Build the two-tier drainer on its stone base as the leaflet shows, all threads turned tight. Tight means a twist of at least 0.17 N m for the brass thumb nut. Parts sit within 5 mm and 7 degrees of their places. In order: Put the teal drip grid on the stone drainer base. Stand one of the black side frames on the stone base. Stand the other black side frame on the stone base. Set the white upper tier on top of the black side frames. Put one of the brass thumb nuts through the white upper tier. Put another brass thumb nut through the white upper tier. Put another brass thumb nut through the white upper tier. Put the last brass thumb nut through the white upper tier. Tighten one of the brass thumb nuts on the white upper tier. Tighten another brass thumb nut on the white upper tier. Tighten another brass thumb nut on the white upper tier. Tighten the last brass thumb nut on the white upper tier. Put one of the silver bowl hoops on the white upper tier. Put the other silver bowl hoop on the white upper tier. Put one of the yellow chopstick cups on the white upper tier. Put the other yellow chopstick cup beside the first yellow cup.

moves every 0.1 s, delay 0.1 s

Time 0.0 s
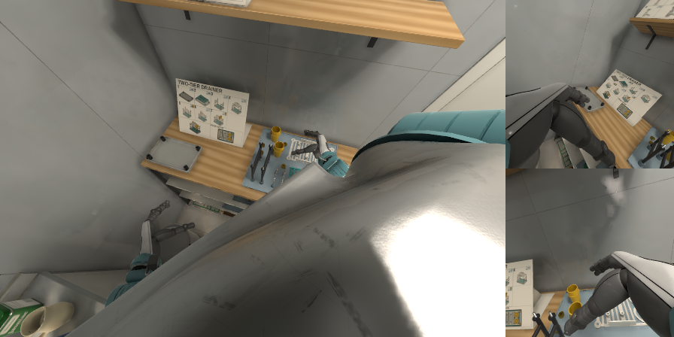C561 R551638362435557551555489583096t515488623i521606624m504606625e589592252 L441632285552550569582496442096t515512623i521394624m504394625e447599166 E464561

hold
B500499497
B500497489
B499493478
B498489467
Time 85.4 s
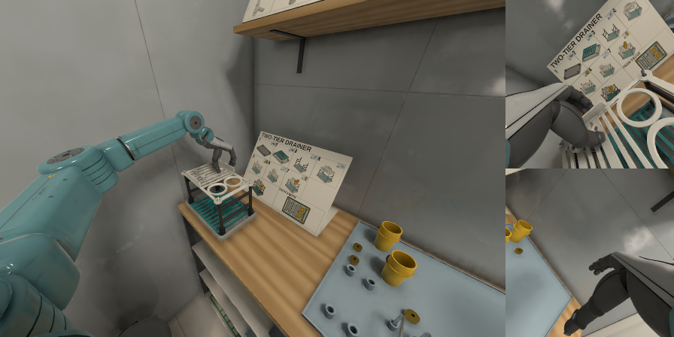C529 R635566261527594521551467580096t515488623i524605624m506606625e618558165 L472578397499600499429499430042t514482625i523425625m506426625e413542325 E534529

Lt501507500i500494500m500493500
Lt501504500
Lm500499500
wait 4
L500498500
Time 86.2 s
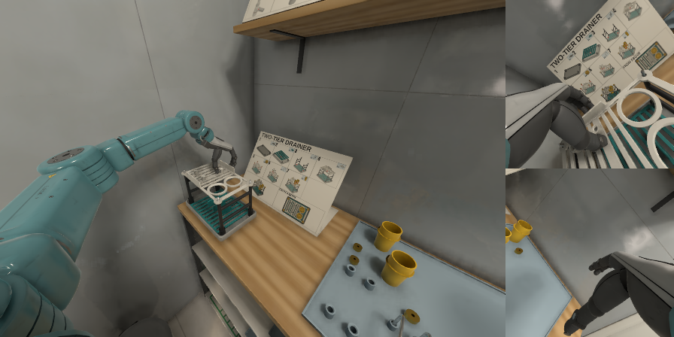C529 R635566261527594521551467580096t515488623i524605624m506606625e618558165 L472578397499600499429499430054t515488625i523419625m506419625e413542325 E534529

L500496500
L500491500
L500484500
L500482500
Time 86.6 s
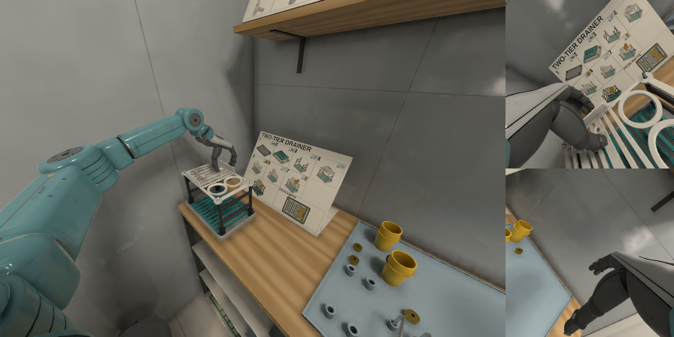C529 R635566261527594521551467580096t515488623i524605624m506606625e618558165 L472575397499600499429499430054t515488625i523419625m506419625e413541325 E534529

L500487500
L500494500
L500498500
hold
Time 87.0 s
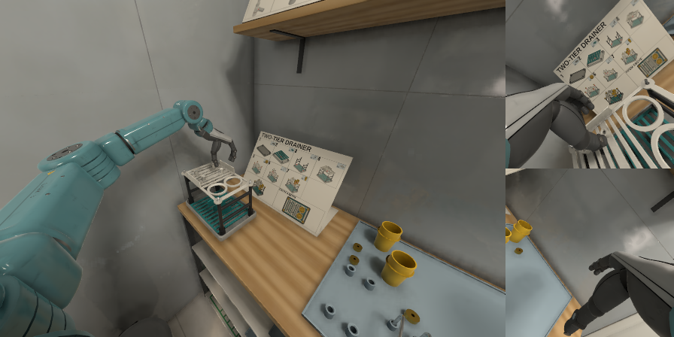C529 R635566261527594521551467580096t515488623i524605624m506606625e618558165 L472571397499600499429499430054t515488625i523419625m506419625e414539325 E534529

hold
hold
L504500497501501500500t500495500i500505500m500505500
L510501491502502499500
L524501478506505498500t500495500i500505500m500505500
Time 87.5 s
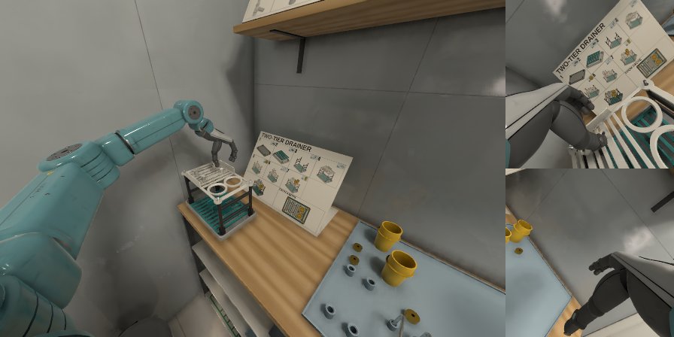C529 R635566261527594521551467580096t515488623i524605624m506606625e618558164 L474571396499600500428500431050t515486625i523421625m506421625e414539325 E534529

L539502465510508497500t500495500i500505500m500505500
L549503455512510496500m500504500e491502495
L554505451512511495500t500496500e495502497
L556506449510512494500t500492499i500504500m500504499e503503502
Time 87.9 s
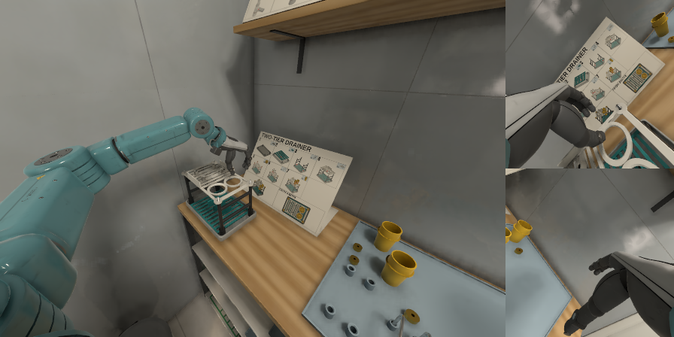C529 R635566261527594521551467580096t515488623i524605624m506606625e618558165 L491572381505599515421513440039t515481625i523427625m506427625e409541323 E534529

L556508449509513494500t500498500i500501500m500501500e510505506
L556509450507513495500e518506510
L556510450505512495500e526508513
L556511451503512495500e532509514
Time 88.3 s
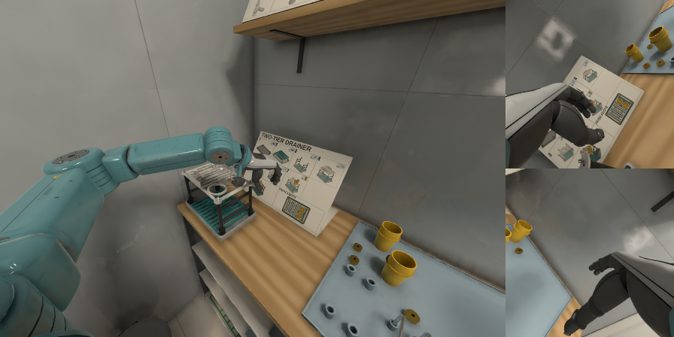C529 R635566261527594521551467580096t515488623i524605624m506606625e618558165 L515575360516596525413525458034t515478625i523428625m506428625e413543325 E534529

L556513452501512496500e539510515
L555513453499512498500e545510514
L555515453498512500500e552510511
L556515453497513501500e556509508
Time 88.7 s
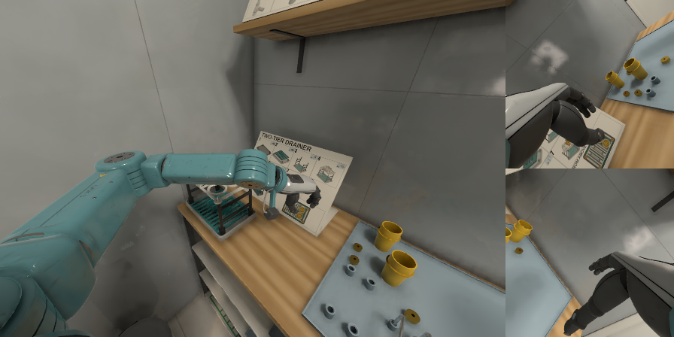C529 R635566261527594521551468580096t515488623i524605624m506606625e618558165 L536579342524594523409530472035t515478625i523428625m506428625e430547331 E534529

L556516453495512503500e560508504
L556518454495512505500e564506498
L556520455495512507500e566503492
L555522454495512509500e568502485
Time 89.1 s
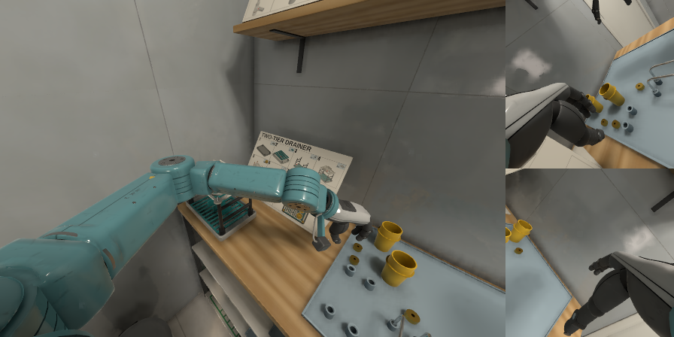C529 R635566261527594521551467580096t515488623i524605624m506606625e618558165 L563588319521597512403523489035t515478625i523428625m506428625e456550333 E534529

L555524455495512511500
L553527458495511511500
L548529461496510511500
L535528472497508508500
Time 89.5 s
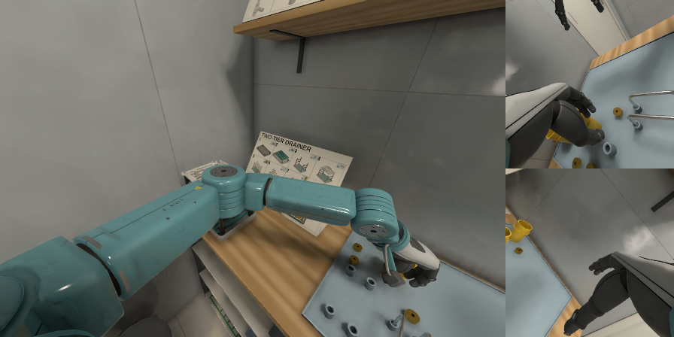C529 R635566261527594521551468580096t515488623i524605624m506606625e618558165 L585599300506600502400506505035t515478625i523428625m506428625e485551324 E534529

L521525484499505504500
L508518494499502502500
L502509499
hold
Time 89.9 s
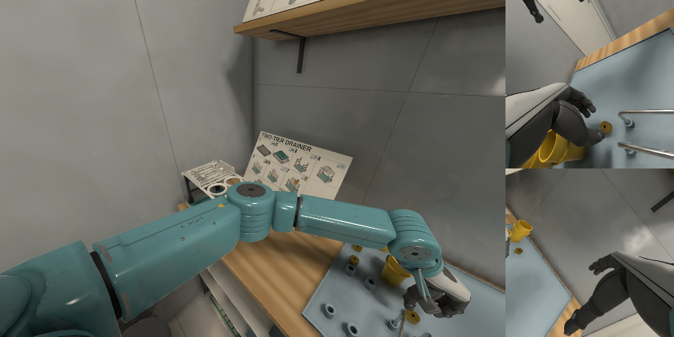C529 R635566261527594521551467580096t515488623i524605624m506606625e618558165 L593608294500600500401500511035t515478625i523428625m506428625e499556313 E534529

hold
L500500500
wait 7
L500503500
L500506500
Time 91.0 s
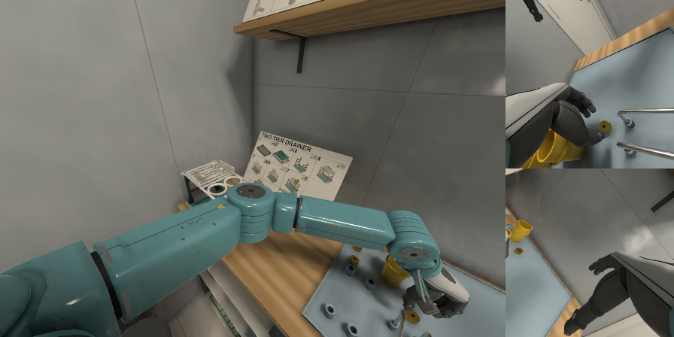C529 R635566261527594521551467580096t515488623i524605624m506606625e618558165 L593608294500600500401500511035t515478625i523428625m506428625e499556313 E534529

L499512499501500500500
L499516499e499505499
L499518499e500506498
L500517500
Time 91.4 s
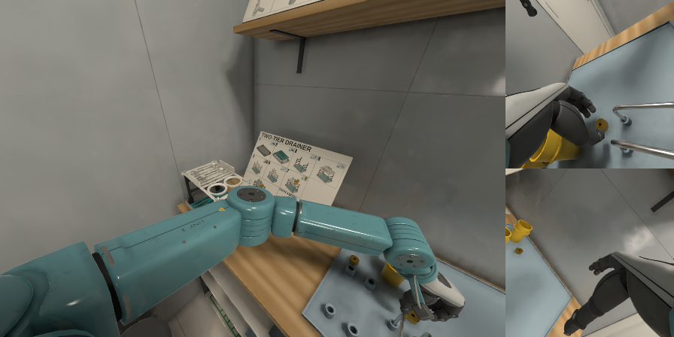C529 R635566261527594521551467580096t515488623i524605624m506606625e618558165 L593613294500600500401500511035t515478625i523428625m506428625e499558313 E534529

L500513500
L500508500
hold
hold
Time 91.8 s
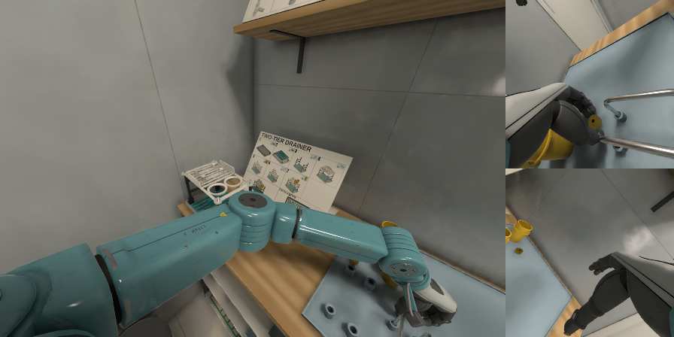C529 R635566261527594521551467580096t515488623i524605624m506606625e618558165 L593618294500600500401500511035t515478625i523428625m506428625e499561312 E534529

hold
Lt500495500i500505500m500505500
hold
Lt500495500i500505500m500505500
Lt500495500i500505500m500505500
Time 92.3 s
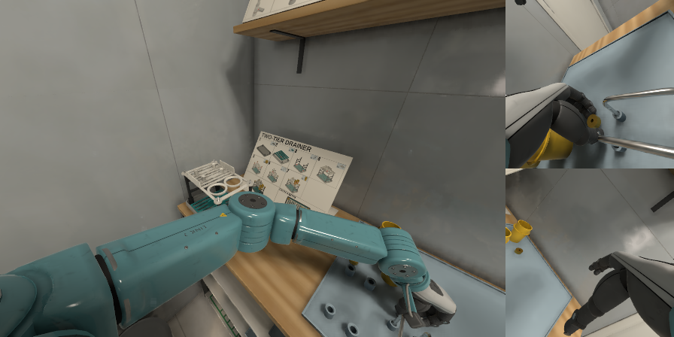C529 R635566261527594521551467580096t515488623i524605624m506606625e618558165 L593618293500600500401500511029t515475625i524432625m506432625e499561312 E534529

Lt500495500i500505500m500505500
Lt500495500i500505500m500505500
Lt499500500i500501500m500505500
Lt500496499i500502499m500502499
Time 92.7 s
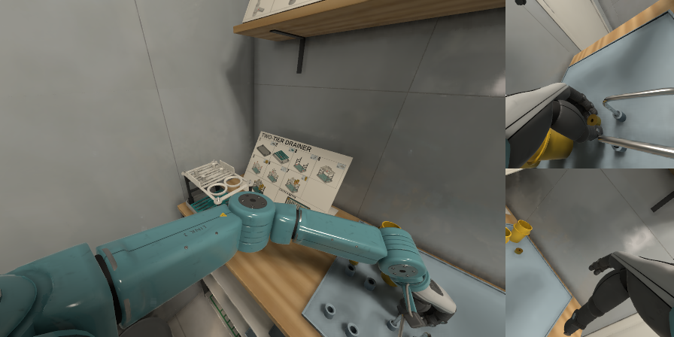C529 R635566261527594521551467580096t515488623i524605624m506606625e618558165 L593618293500600500401500511020t516471625i524436626m506437626e499561312 E534529

Lt500489497i499505498m500503498
Lt501487496m500503497
Lm500504498
Li499506499m500506498
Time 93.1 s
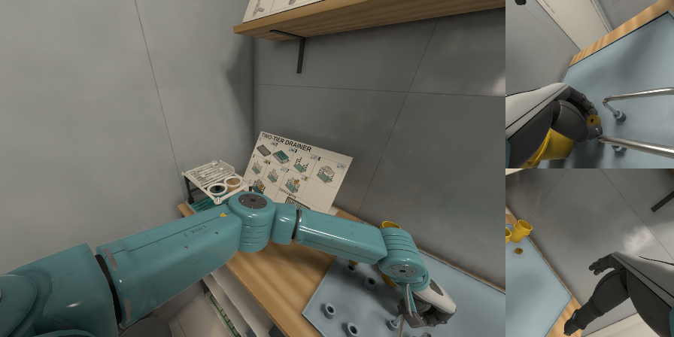C529 R635566261527594521551467580096t515488623i524605624m506606625e618558165 L593618294500600500401500511018t515470624i524437625m506437625e499561312 E534529

Lt501489497
Li499507498
hold
L500499500t500488497i499507498
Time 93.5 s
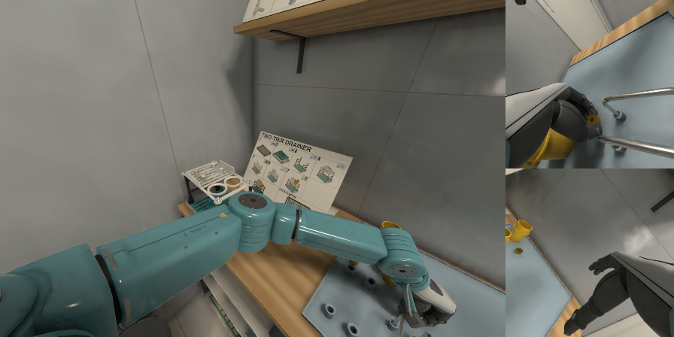C529 R635566261527594521551467580096t515488623i524605624m506606625e618558165 L593618294500600500401500511017t516469624i524437626m506437625e499561312 E534529

L500497500
L498490502t500487496
L494480505i499507498m500506498
L486468512t501486496
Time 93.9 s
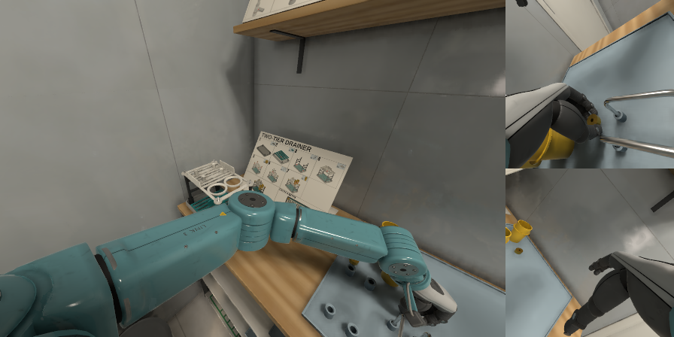C529 R635566261527594521551467580096t515488623i524605624m506606625e618558165 L592617294500600500401500511017t516469624i524437625m506438625e498560312 E534529

L475459522m500507497
L467455530t501486496i499508498e467475528
L461456534t501485496m499508497e460475528
L457458537e456478525
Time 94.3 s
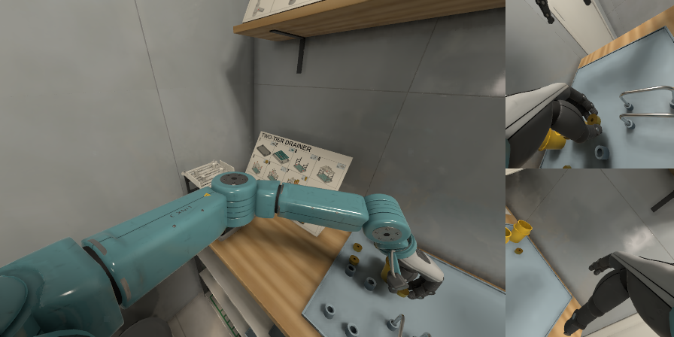C529 R635566261527594521551467580096t515488623i524605624m506606625e618558165 L585603300500600501401500511017t516469624i524437625m507437625e489552322 E534529

L455462539i498508497e454483521
L454465541e453485517
L452469542e453488513
L451472543e453491509
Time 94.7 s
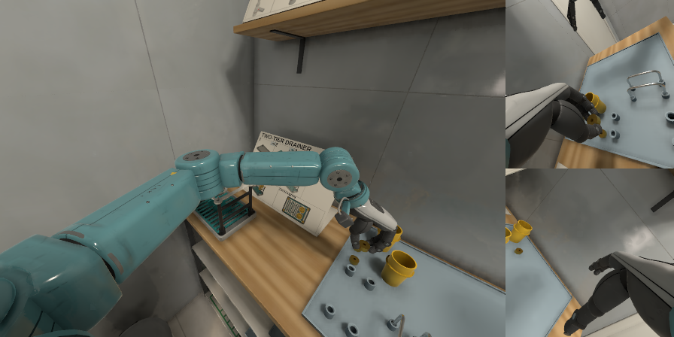C529 R635566261527594521551467580096t515488623i524605624m506606625e618558164 L564584318501600501401500511016t516469624i524438625m506438625e469544331 E534529

L450476544e454493506
L449479544e456495503
L449482545e460496501
L448484546e462497498
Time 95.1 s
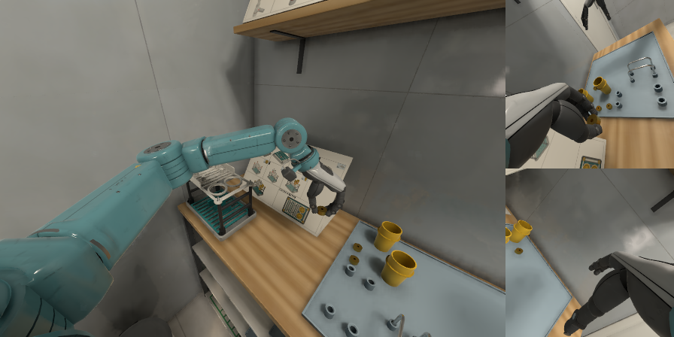C529 R635566261527594521551467580096t515488623i524605624m506606625e618558164 L543574336500600500401500511016t516469624i524438625m505438625e450541334 E534529

L448487546500499500500e467498497
L448490546e471498496
L448494546e476499496
L449498545e481499496
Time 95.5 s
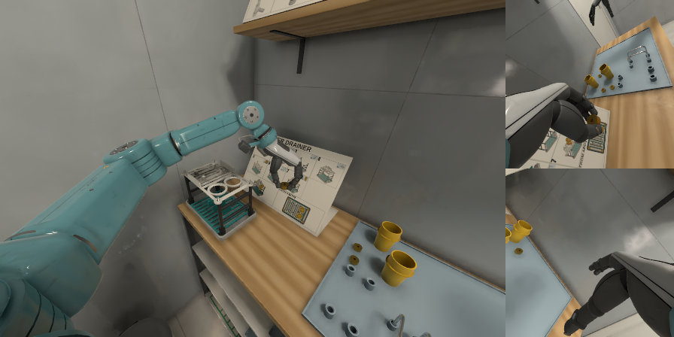C529 R636566261527594521550467580096t515488623i524605624m506606625e618558165 L521568356501600500401501510016t516469624i524438625m505438625e435541333 E534529

L452502542
L462507533
L477513521
L489513510
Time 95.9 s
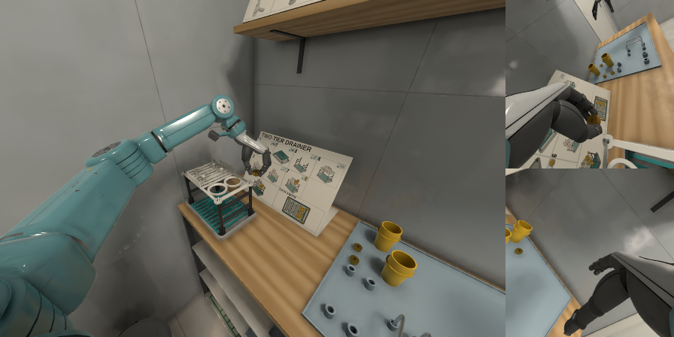C529 R635566261527594521551467580096t515488623i524605624m506606625e618558165 L501569373501600500401501510016t516469624i524438625m505438625e429541331 E534529

L497509503
hold
L500501500
hold
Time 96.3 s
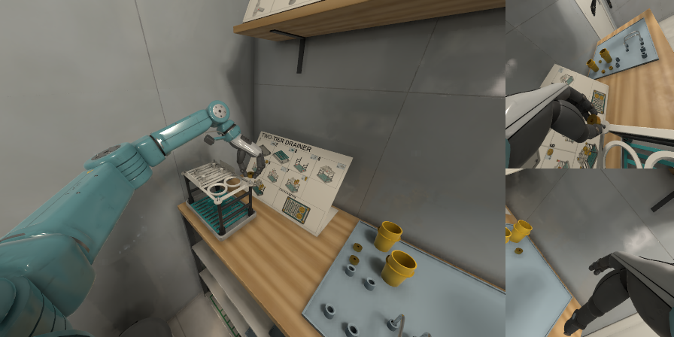C529 R635566261527594521551467580096t515488623i524605624m506606625e618558165 L498572376501600500401501510016t516469624i524438625m505438625e428542331 E534529

L500500500
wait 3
L500501500
L499503499
L499506499500500501500
L499508499
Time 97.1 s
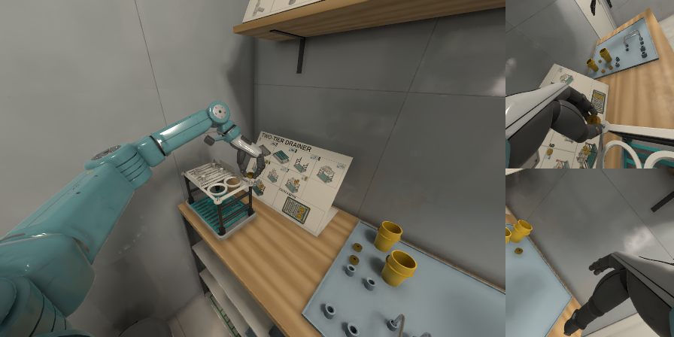C529 R635566261527594521551467580096t515488623i524605624m506606625e618558165 L498573375500600501401500510016t516469624i524438625m505438625e428543331 E534529

L499507500
L499504500
hold
hold
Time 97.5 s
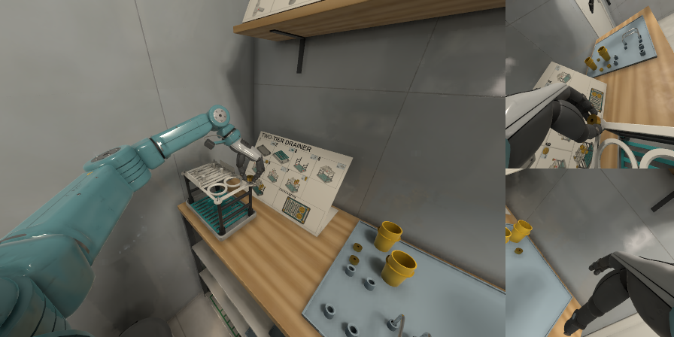C529 R635566261527594521551467580096t515488623i524605624m506606625e618558165 L498576375500600500400500510016t516469624i524438625m505438625e427544331 E534529

L500500500t500485495m501507497
hold
L500501500
L500503500
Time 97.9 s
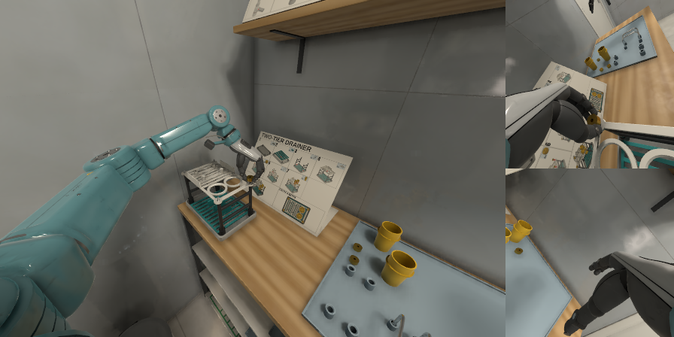C529 R635566261527594521551467580096t515488623i524605624m506606625e618558165 L498576375500600501400500510016t515469624i524438625m506438625e427544331 E534529

L500505500
hold
hold
hold
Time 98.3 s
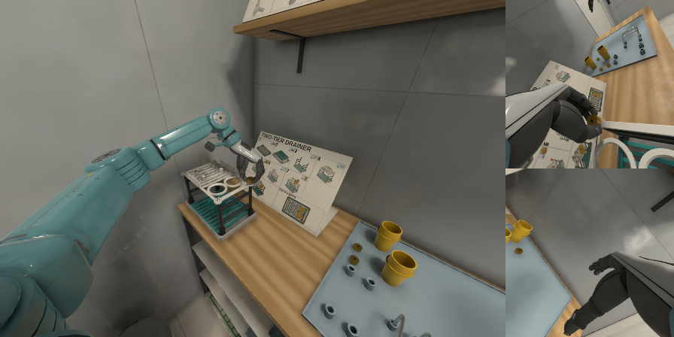C529 R635566261527594521551467580096t515488623i524605624m506606625e618558165 L498577375500600501400500510018t515470624i524437625m507437626e427544331 E534529

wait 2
Lt500492498i499504499m500504499
Lt500501500i500501500m500501500
Li500499500m500499500
Lt500501500i500498500m500498500
Lt500501500i500497500m500497500
Lt500502500i500497500m500497500
Lt500508500i500492500m500491500
Lt500507500m500493500
Li500495500
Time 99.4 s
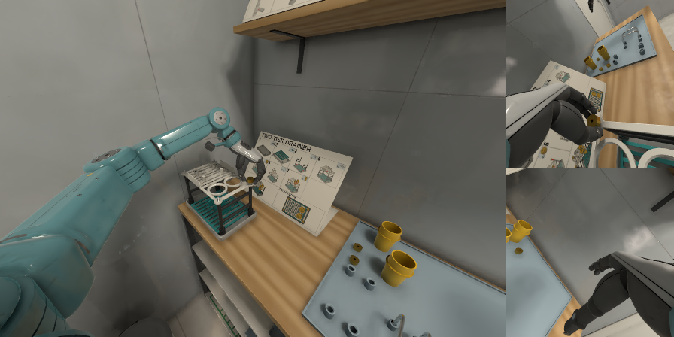C529 R635566261527594521551467580096t515488623i524605624m506606625e618558165 L498577375500600500400500510026t515474625i524433625m507432626e427544331 E534529

hold
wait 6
L500499500
L500497500
L503492498
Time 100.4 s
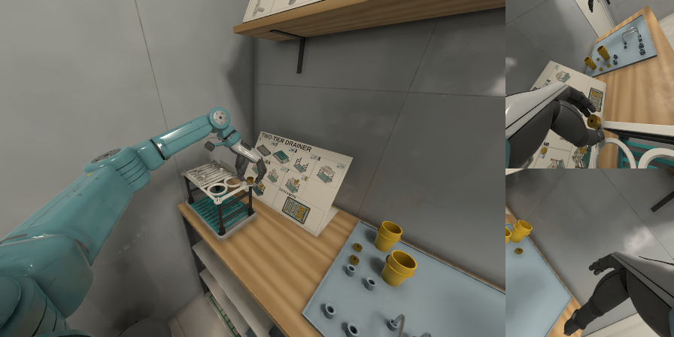C529 R635566261527594521551467580096t515488623i524605624m506606625e618558165 L498577375500600500400500510036t515479624i524428625m507427626e427544331 E534529

L509485494502501499500
L522484485507502496500
L539489474512503493500e496499499
L552498465514505491500e500503500
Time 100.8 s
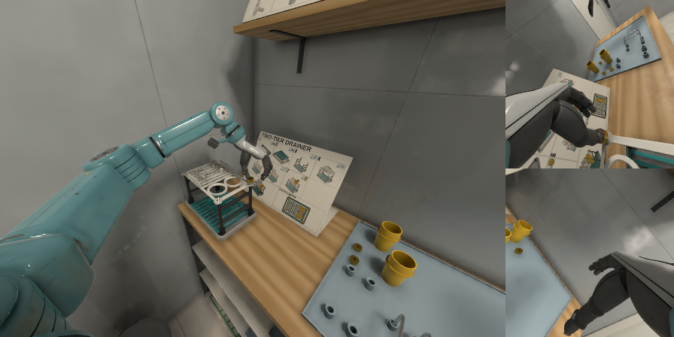C529 R635566261527594521551467580096t515488623i524605624m506606625e618558165 L505572371503600507401502512036t515479624i524428625m507427626e427543331 E534529

L559505461513506489500e507507502
L562512460510507489500e517510504
L562517461506507491500e528512506
L561521462501506494500e538512506
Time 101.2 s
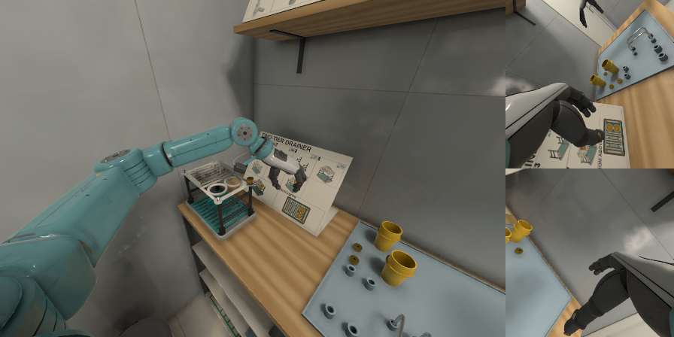C529 R635566261527594521551467580096t515488623i524605624m506606625e618558165 L530574356519595523403514522036t515479624i524428625m507427626e430545331 E534529

L561526463497506498500e548513505
L560530465494506503500e557512501
L559534466492506507500e566511496
L555538469490506511500e570510488
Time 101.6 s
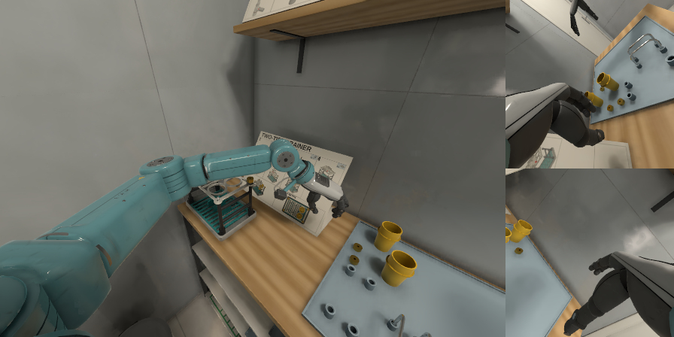C529 R635566261527594521551468580096t515488623i524605624m506606625e618558165 L553584342521596518405516529036t515479624i524428625m507427626e450550333 E534529

L551543472490506514500e574510480
L541542477491505513500
L527536485494503509500
L513526493497501505500
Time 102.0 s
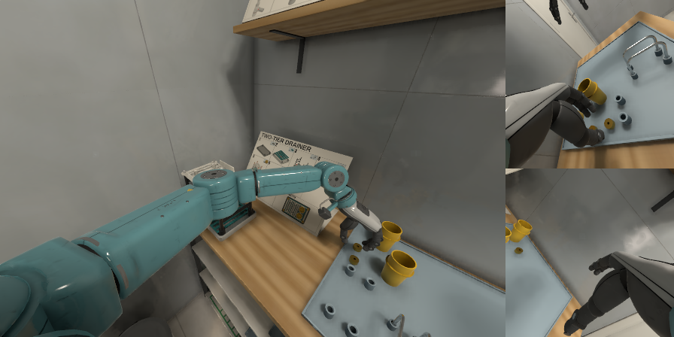C529 R635566261527594521551468580096t515488623i524605624m506606625e618558165 L575603328502600501407502536036t515479624i524428625m507427626e480555326 E534529

L504514498
L501506500
hold
hold
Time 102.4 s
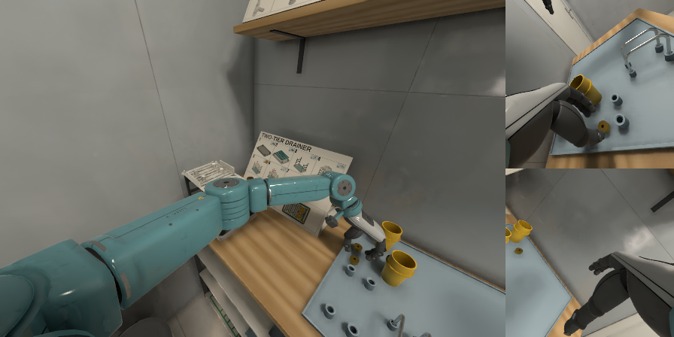C529 R635566261527594521551467580096t515488623i524605624m506606625e618558165 L577608327500600500407500536036t515479624i524428625m507427626e487558322 E534529

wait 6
L500501500
L500503500
L500506500500501500500
L500508500
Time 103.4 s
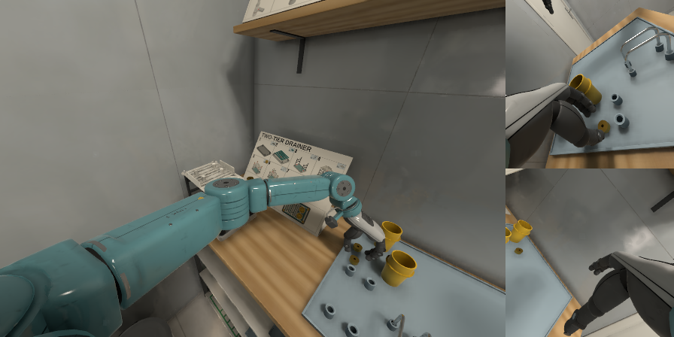C529 R635566261527594521551467580096t515488623i524605624m506606625e618558165 L577609327500600500407500536036t515479624i524428625m507427626e487558322 E534529

L500511500
L500513499501500500500
L500515499
L500514500
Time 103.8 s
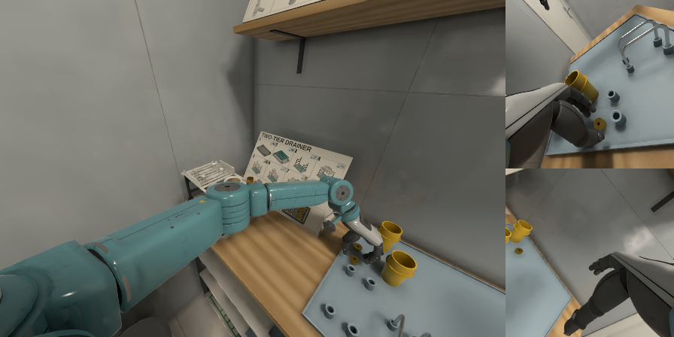C529 R635566261527594521551467580096t515488623i524605624m506606625e618558165 L577614327500600500407500537036t515479624i524428625m507427626e487560321 E534529

L500511500
L500506500
L500502500
hold
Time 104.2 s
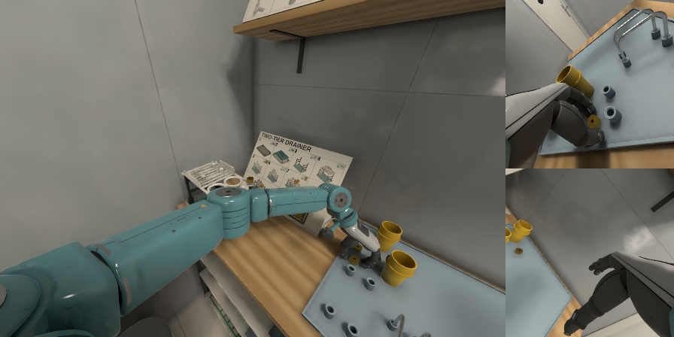C529 R635566261527594521551467580096t515488623i524605624m506606625e618558165 L577618327500600501407500537036t515479624i524428625m507427626e487563320 E534529

hold
Lt500494500i500505500m500506500
hold
Li500505500m500506500
Lt500495500i500505500m500506500
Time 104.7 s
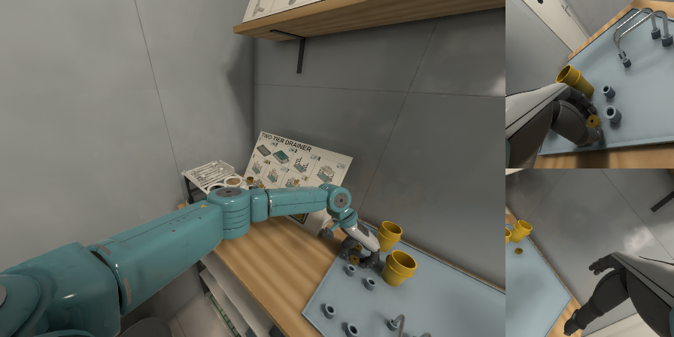C529 R635566261527594521551467580096t515488623i524605624m506606625e618558165 L577618327500600501407500537027t515474624i524432625m507432626e487563320 E534529

Lt500496500i500505500m500506500
Lt500496500i500505500m500506500
Lt500501500i500505500m500501499
Li500506500
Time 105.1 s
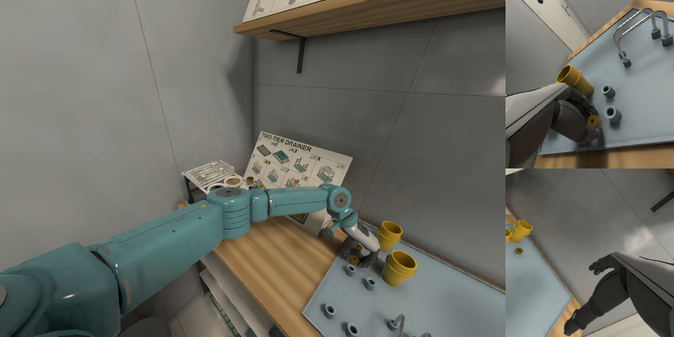C529 R635566261527594521551467580096t515488623i524605624m506606625e618558165 L577618327500600501407500537020t515472625i524437626m507437626e487563320 E534529

Lt500493498i499502499m499505498
Lt501485496i499503498m499508497
Lt501487497i499501499m500506499
Lt501488497i499504499m500506498
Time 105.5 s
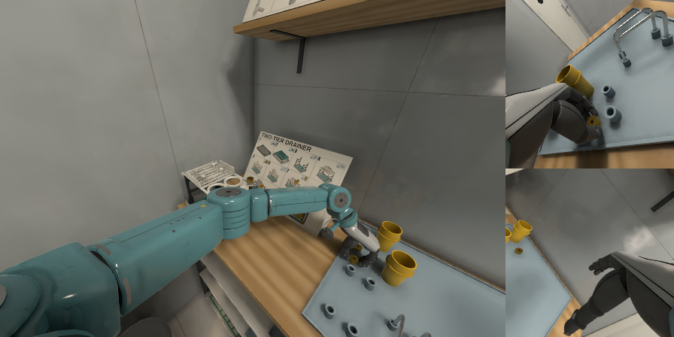C529 R635566261527594521551467580096t515488623i524605624m506606625e618558165 L577618327500600501407500537018t515471624i524439625m506438625e487563320 E534529

Lt501488497m500507498
L500501500
hold
hold
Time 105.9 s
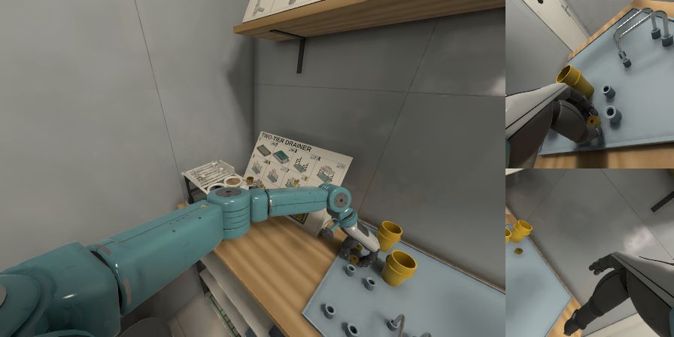C529 R635566261527594521551467580096t515488623i524605624m506606625e618558165 L577618327500600501407500537017t515471624i523439625m507438626e487563320 E534529

L500498500
L499494500
L493482502
L485468504
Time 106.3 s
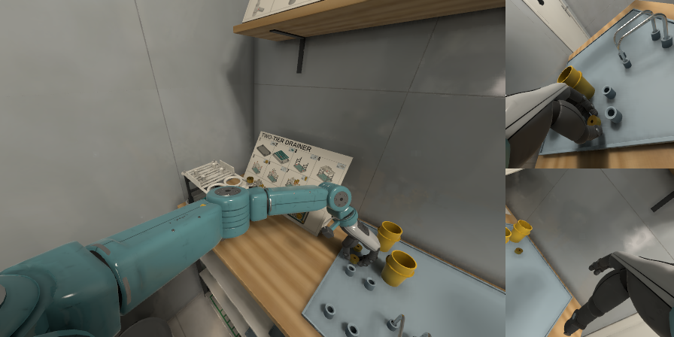C529 R635566261527594521551467580096t515488623i524605624m506606625e618558165 L576616327500600501407499537018t515471624i523439625m507438626e487562320 E534529

L472456507e468478521
L460449510m499508497e457476523
L449449512499500500500t501486496i499505498m499509496e449476522
L443451513t501484496i499506498
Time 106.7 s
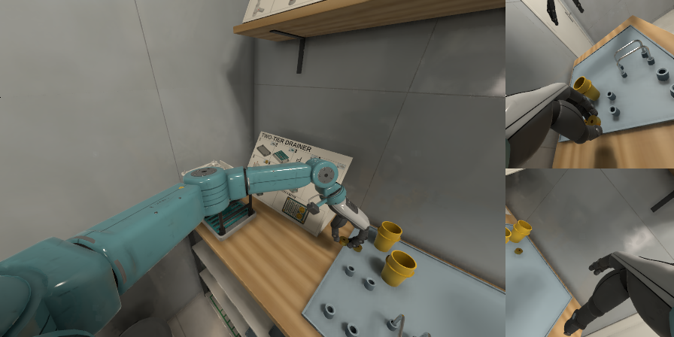C529 R635566261527594521550467580096t515488623i524605624m506606625e618558165 L563598331500600501407500537017t515471624i523439625m506438626e474555328 E534529

L439456515m500510496
L437460515t501484495
L434466516e442487501
L431470517e443487497
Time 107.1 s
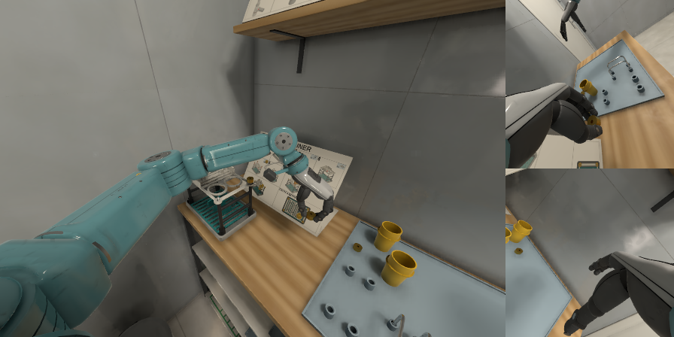C529 R635566261527594521550467580096t515488623i524605624m506606625e618558164 L541581336501600501407500537017t515471625i523439625m506438626e451547334 E534529

L429474517e444490492
L428479517e445494487
L428484518e447495483
L427489518
